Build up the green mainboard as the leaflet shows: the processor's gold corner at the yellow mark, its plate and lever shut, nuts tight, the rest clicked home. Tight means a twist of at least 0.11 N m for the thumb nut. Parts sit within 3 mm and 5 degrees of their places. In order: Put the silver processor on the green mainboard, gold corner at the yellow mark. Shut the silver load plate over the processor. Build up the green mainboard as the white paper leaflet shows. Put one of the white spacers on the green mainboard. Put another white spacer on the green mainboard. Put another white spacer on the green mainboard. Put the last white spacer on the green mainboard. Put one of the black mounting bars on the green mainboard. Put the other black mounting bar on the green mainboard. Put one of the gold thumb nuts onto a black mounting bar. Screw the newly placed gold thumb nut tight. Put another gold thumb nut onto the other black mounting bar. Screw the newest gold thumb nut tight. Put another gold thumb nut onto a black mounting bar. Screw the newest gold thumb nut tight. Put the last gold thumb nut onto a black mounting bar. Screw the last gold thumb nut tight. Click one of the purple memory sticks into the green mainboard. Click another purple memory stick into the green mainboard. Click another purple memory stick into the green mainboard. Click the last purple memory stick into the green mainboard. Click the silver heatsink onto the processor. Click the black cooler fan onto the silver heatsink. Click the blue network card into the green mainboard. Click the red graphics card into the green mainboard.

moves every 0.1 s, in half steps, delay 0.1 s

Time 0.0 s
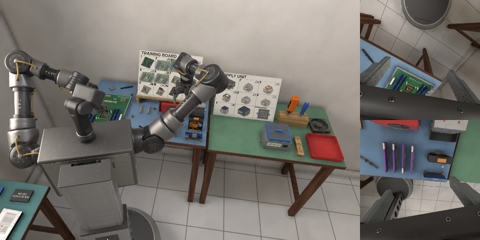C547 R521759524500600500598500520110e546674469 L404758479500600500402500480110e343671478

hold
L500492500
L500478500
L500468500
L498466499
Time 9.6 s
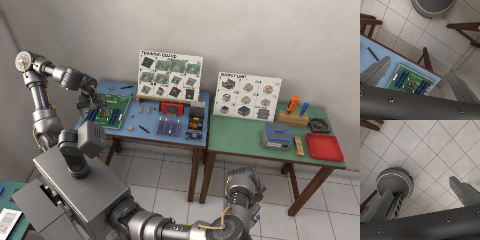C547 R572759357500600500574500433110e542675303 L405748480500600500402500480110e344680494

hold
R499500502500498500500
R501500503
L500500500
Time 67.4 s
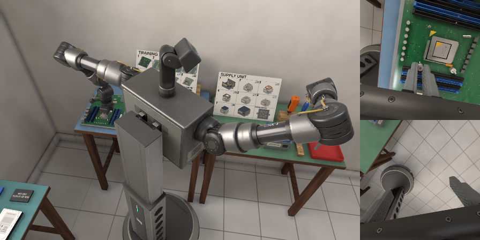C547 R647723428500600500574500433110e617638374 L398813540489599502513500599011e367693534

L500508500e508502515
L500510500e509500516
L500510500e512498520
L500510500e509502516
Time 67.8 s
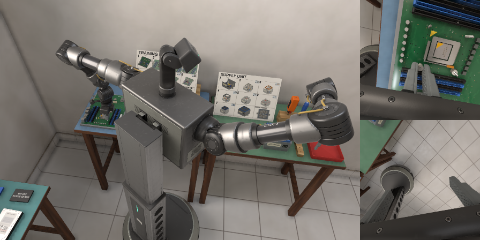C547 R647723428500600500574500433110e617638374 L398815540489599502513500599011e370693538

L500508500e509502514
L500508500e511500517
L500510500e511500517
L500510500e509504514
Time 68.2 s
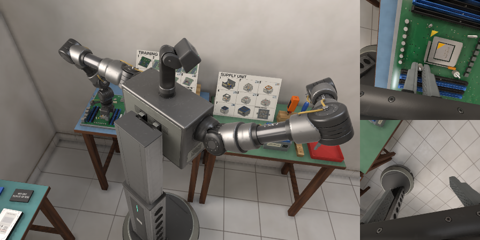C547 R647723428500600500574500433110e617638374 L398817540489599502513500599011e372693542

Le505502507
L500500500
hold
hold
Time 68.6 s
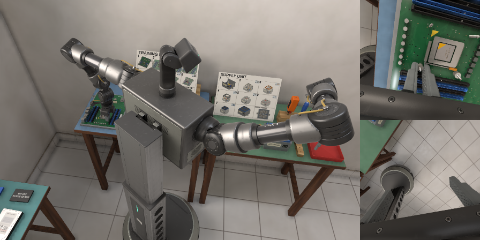C547 R647723428500600500574500433110e617638374 L398818540489599502513500599011e373694544

hold
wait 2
L500500500500500500509
hold
hold
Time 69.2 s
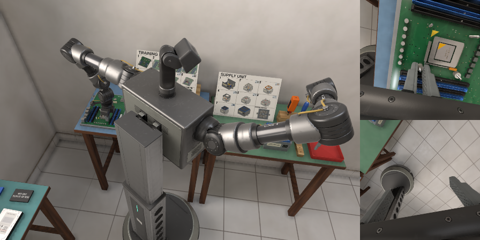C547 R647723428500600500574500433110e617638374 L398818540489599502513500599011e373694544

hold
L500498500
L500484500
L503470499e491472484
L515464501e496478491
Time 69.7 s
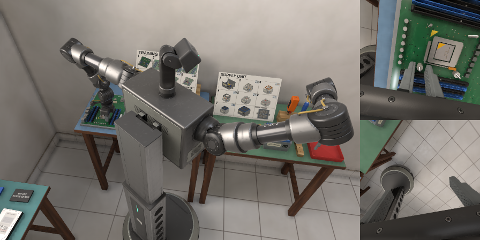C547 R647723428500600500574500433110e617638374 L398817540489599502513500599020e372693543

L535468507500498500500
L569478519500496500500
L599488526498496499500
L615496530500496500500
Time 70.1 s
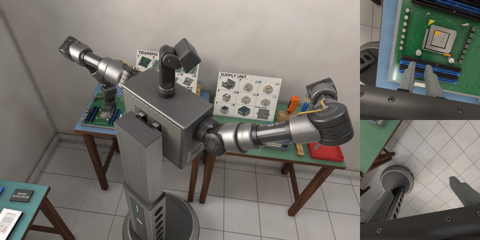C547 R647723427500600500574500433110e617638374 L406810542490599502511500599020e373692544

L623500532501494498500
L627498529501494498500
L625496524500494500500
L626490520501494498500e623548579
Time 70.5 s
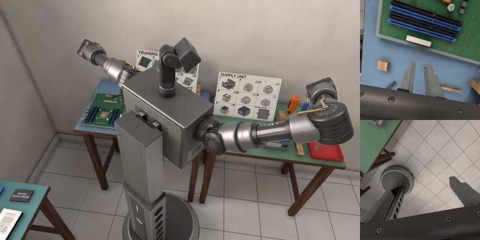C547 R647723428500600500574500433110e617638374 L433809549491600501507499600020e390705563

L628484516501494498500
L625476508499494497500e639512563
L625468499499494497500e651480561
L618456495499496497500e658444548
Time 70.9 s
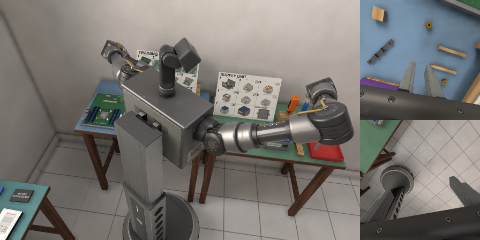C547 R647723428500600500574500433110e617638374 L461806552493600501503499600020e417713579

L616448496501496498500e647432535
L615448505501494498500e625444517
L618454518499494497500e602454505
L616468533497494496500
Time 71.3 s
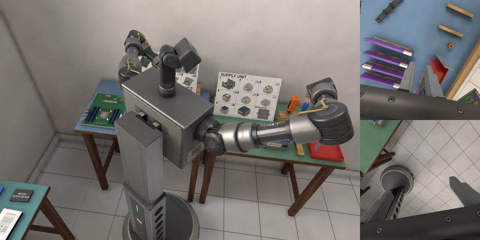C547 R647723428500600500574500433110e617638374 L486795552494600501499499600020e449701587

L615480543499494497500
L618488552500496496500
L617490553500496496500
L618494552500496496500e580490482
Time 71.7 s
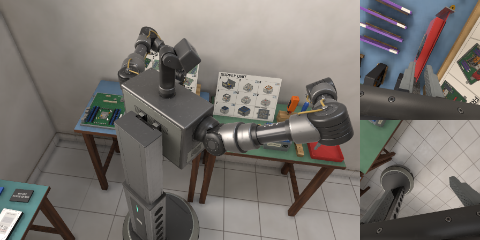C547 R647723428500600500574500433110e617638374 L512790561496600500495500600020e466696586

L616500551502496496500
L615514548502496496500
L611534543499496497500
L595560542501496498500
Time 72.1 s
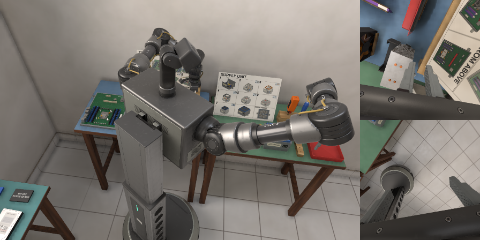C547 R647723428500600500574500433110e618638374 L538790572498600500492500600020e485696581

L579578540502494496500
L556580535
L534572530504496497500
L515558522
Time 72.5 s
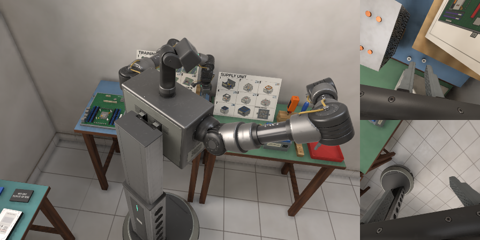C547 R647723428500600500574500433110e617638374 L556805580499600499488501599020e503707572

L506542514503498499500
L501530507
L499520502
L497512501
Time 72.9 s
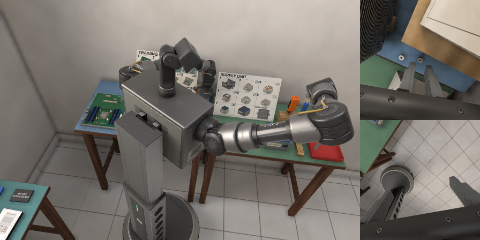C547 R647723428500600500574500433110e617638374 L558814583500600500486500599020e508715567

L499506502
hold
L498502499
hold
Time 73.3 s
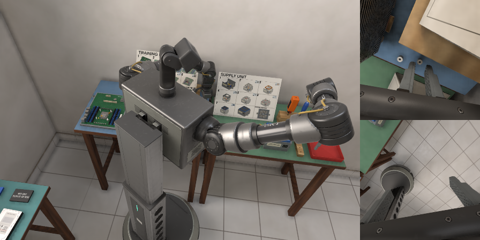C547 R647723428500600500574500433110e617638374 L558816584500600500487500599020e508716566

hold
L500510500
L500520500
L498524499
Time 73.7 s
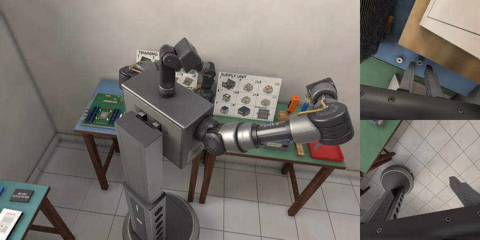C547 R647723428500600500574500433110e617638374 L558818584500600500487500599020e508717566

L500522500
L499516502
L499512502
L500508500
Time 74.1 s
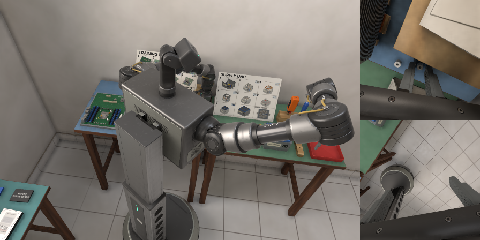C547 R647723428500600500574500433110e617638374 L558822584500600500487500599020e509720564

hold
L500500500
L500500500500500500489
hold
hold
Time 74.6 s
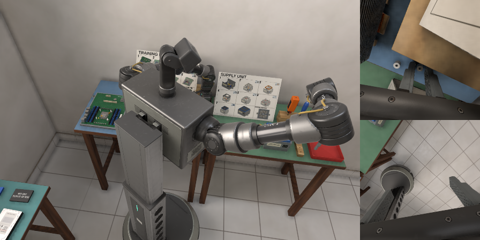C547 R647723428500600500574500433110e617638374 L558823584500600500487500599020e509721564

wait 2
L500498500500500500497
L500498500500500500497
L500500500498500499497
L500500500500500500497
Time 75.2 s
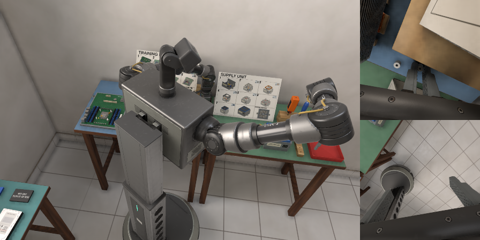C547 R647723428500600500574500433110e617638374 L558823584500600500487500599011e510721564

L499498502500500500497
L502484501500500500497
L504468505500500500497
L506452506500500500497
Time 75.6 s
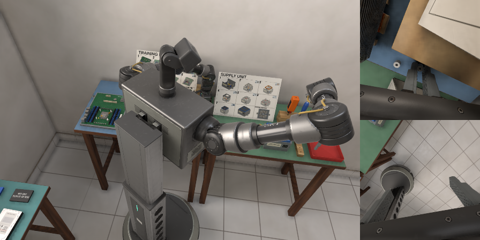C547 R647723428500600500574500433110e617638374 L558821584500600500487500599011e509720564

L502440501500500500497
L483428482500504500497
L459422462500506500497e438434553
L431422459500506500504e418432556
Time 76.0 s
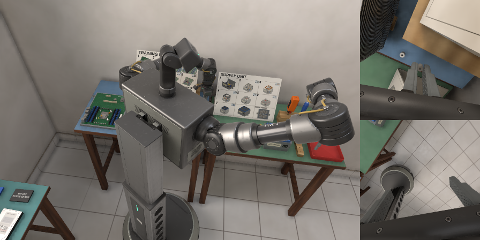C547 R647723428499600500574501433110e617638374 L558809583500600500488500599011e505711570

L409426463497506501500
L391444475
L378464487497504501500
L373482491497506501500
